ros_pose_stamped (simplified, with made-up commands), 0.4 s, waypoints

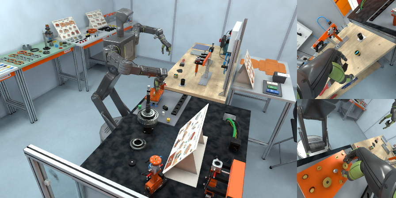R 430 -145 958, -1 -1 -100, -53 85 0, 27, tips 15 26 124, 24 67 125, 7 68 125, -10 41 58, -22 41 52. L 317 397 1067, 0 0 -100, -99 17 0, 34, tips 15 -13 124, 15 -80 125, 6 -43 74, -10 -40 66, -21 -39 60. Base. Camera 940 -1587 1834, -31 78 -54, 92 39 3
right_pose: {position: {x: 0.4300, y: -0.1454, z: 0.9580}, orientation: {x: 0.274, y: -0.962, z: 0.004, w: 0.006}}
right_gripper: {position: 0.0271}
right_thumb: {thumb_x: 0.0146, thumb_y: 0.0257, thumb_z: 0.1240}
right_index: {index_x: 0.0239, index_y: 0.0674, index_z: 0.1253}
right_middle: {middle_x: 0.0065, middle_y: 0.0683, middle_z: 0.1251}
right_ring: {ring_x: -0.0102, ring_y: 0.0415, ring_z: 0.0583}
right_little: {little_x: -0.0218, little_y: 0.0410, little_z: 0.0524}
left_pose: {position: {x: 0.3170, y: 0.3971, z: 1.0667}, orientation: {x: 0.644, y: -0.765, z: 0.001, w: 0.001}}
left_gripper: {position: 0.0336}
left_thumb: {thumb_x: 0.0153, thumb_y: -0.0133, thumb_z: 0.1243}
left_index: {index_x: 0.0154, index_y: -0.0803, index_z: 0.1254}
left_middle: {middle_x: 0.0062, middle_y: -0.0434, middle_z: 0.0745}
left_ring: {ring_x: -0.0097, ring_y: -0.0402, ring_z: 0.0660}
left_little: {little_x: -0.0214, little_y: -0.0388, little_z: 0.0595}
base: {forward: 0.0000, left: 0.0000, turn_left: 0.000}

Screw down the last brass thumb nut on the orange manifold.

right_pose: {position: {x: 0.4308, y: -0.1438, z: 0.9591}, orientation: {x: 0.652, y: -0.758, z: 0.003, w: 0.004}}
right_gripper: {position: 0.0292}
right_thumb: {thumb_x: 0.0146, thumb_y: 0.0247, thumb_z: 0.1240}
right_index: {index_x: 0.0239, index_y: 0.0688, index_z: 0.1253}
right_middle: {middle_x: 0.0065, middle_y: 0.0685, middle_z: 0.1252}
right_ring: {ring_x: -0.0102, ring_y: 0.0405, ring_z: 0.0639}
right_little: {little_x: -0.0218, little_y: 0.0402, little_z: 0.0567}
left_pose: {position: {x: 0.3169, y: 0.3977, z: 1.0664}, orientation: {x: 0.644, y: -0.765, z: 0.001, w: 0.001}}
left_gripper: {position: 0.0338}
left_thumb: {thumb_x: 0.0158, thumb_y: -0.0135, thumb_z: 0.1243}
left_index: {index_x: 0.0160, index_y: -0.0798, index_z: 0.1248}
left_middle: {middle_x: 0.0062, middle_y: -0.0436, middle_z: 0.0748}
left_ring: {ring_x: -0.0097, ring_y: -0.0403, ring_z: 0.0663}
left_little: {little_x: -0.0212, little_y: -0.0389, little_z: 0.0594}
base: {forward: 0.0000, left: 0.0001, turn_left: 0.000}
